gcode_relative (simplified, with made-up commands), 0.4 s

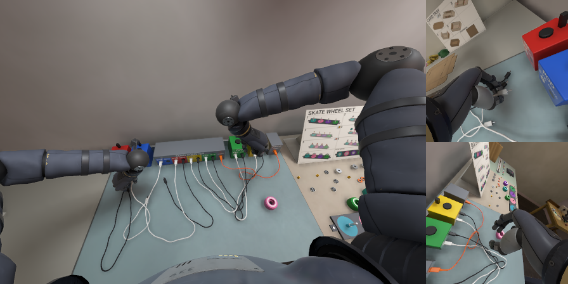R 440 -200 232, 5 -2 -100, -23 -97 0, 25, tips 15 27 125, 24 67 125, 6 67 125, -10 41 66, -22 40 59. L 446 325 66, 11 1 -99, 19 -98 1, 6, tips 15 -34 125, 24 -56 126, 6 -54 126, -10 -42 56, -22 -42 51. Base. Head -7 50. Camera 127 -10 679, 64 -8 -77, -12 -99 0

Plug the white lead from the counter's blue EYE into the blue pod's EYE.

T1 G91 G1 X0.0 Y0.0 Z0.0 A0.0 B0.0 C0.0 S25.4
T2 G91 G1 X-3.7 Y8.7 Z-0.7 A0.2 B-1.7 C-1.8 S0.0
